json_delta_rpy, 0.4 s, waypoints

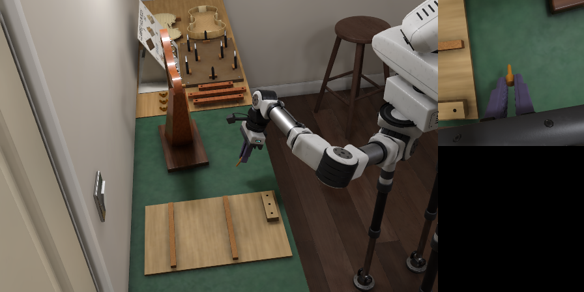R 671 -222 91, 34 -3 -94, -13 -99 -1, 11. Camera 1132 997 1166, -23 -75 -62, -94 34 -7

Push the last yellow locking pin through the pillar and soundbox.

{"arm": {"position": {"x": -1.3, "y": -127.0, "z": -8.0}, "rotation": {"roll": -3.8, "pitch": -25.6, "yaw": 0.9}, "grip": 0.00}}
